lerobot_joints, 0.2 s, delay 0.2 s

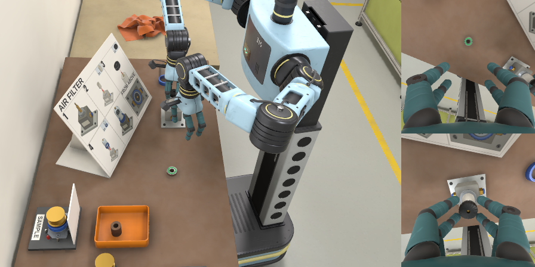R joints 100 39 -107 125 -90 77 14, 353 -94 124, 0 0 -100, -33 -95 0, 29, tips 19 -23 131, 19 23 131, -19 23 131, -19 -23 131. L joints 114 52 -107 127 -77 83 -2, 370 155 205, 0 0 -100, 27 -96 0, 65, tips 19 41 131, 19 -40 131, -19 -40 131, -19 40 131. Torso joints 748. Base. Camera 629 1024 1109, -23 -66 -72, -96 25 8
{"right_j1.pos": 99.6, "right_j2.pos": 38.7, "right_j3.pos": -107.3, "right_j4.pos": 125.2, "right_j5.pos": -90.3, "right_j6.pos": 76.7, "right_j7.pos": 14.4, "right_grip.pos": 26, "right_thumb_x.pos": 19.0, "right_thumb_y.pos": -22.7, "right_thumb_z.pos": 130.8, "right_index_x.pos": 18.6, "right_index_y.pos": 23.0, "right_index_z.pos": 130.5, "right_middle_x.pos": -18.6, "right_middle_y.pos": 22.6, "right_middle_z.pos": 130.5, "right_ring_x.pos": -18.6, "right_ring_y.pos": -22.7, "right_ring_z.pos": 131.4, "left_j1.pos": 113.9, "left_j2.pos": 51.8, "left_j3.pos": -106.8, "left_j4.pos": 126.8, "left_j5.pos": -77.0, "left_j6.pos": 83.1, "left_j7.pos": -2.0, "left_grip.pos": 58, "left_thumb_x.pos": 18.6, "left_thumb_y.pos": 41.0, "left_thumb_z.pos": 131.0, "left_index_x.pos": 18.6, "left_index_y.pos": -40.3, "left_index_z.pos": 131.0, "left_middle_x.pos": -18.6, "left_middle_y.pos": -40.4, "left_middle_z.pos": 131.1, "left_ring_x.pos": -18.6, "left_ring_y.pos": 40.3, "left_ring_z.pos": 130.9, "t1.pos": 748.0, "forward.pos": 0.0, "left.pos": 0.0, "turn_left.pos": 0.0}

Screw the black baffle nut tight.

{"right_j1.pos": 99.9, "right_j2.pos": 38.8, "right_j3.pos": -107.5, "right_j4.pos": 125.4, "right_j5.pos": -90.3, "right_j6.pos": 76.3, "right_j7.pos": -50.6, "right_grip.pos": 26, "right_thumb_x.pos": 19.0, "right_thumb_y.pos": -22.7, "right_thumb_z.pos": 130.7, "right_index_x.pos": 18.6, "right_index_y.pos": 22.9, "right_index_z.pos": 130.5, "right_middle_x.pos": -18.6, "right_middle_y.pos": 22.5, "right_middle_z.pos": 130.5, "right_ring_x.pos": -18.6, "right_ring_y.pos": -22.6, "right_ring_z.pos": 131.4, "left_j1.pos": 113.9, "left_j2.pos": 51.8, "left_j3.pos": -106.8, "left_j4.pos": 126.8, "left_j5.pos": -76.9, "left_j6.pos": 83.2, "left_j7.pos": -2.0, "left_grip.pos": 59, "left_thumb_x.pos": 18.6, "left_thumb_y.pos": 41.2, "left_thumb_z.pos": 131.0, "left_index_x.pos": 18.6, "left_index_y.pos": -40.7, "left_index_z.pos": 131.0, "left_middle_x.pos": -18.6, "left_middle_y.pos": -40.6, "left_middle_z.pos": 131.1, "left_ring_x.pos": -18.6, "left_ring_y.pos": 40.6, "left_ring_z.pos": 130.9, "t1.pos": 747.6, "forward.pos": 0.0, "left.pos": 0.0, "turn_left.pos": 0.0}
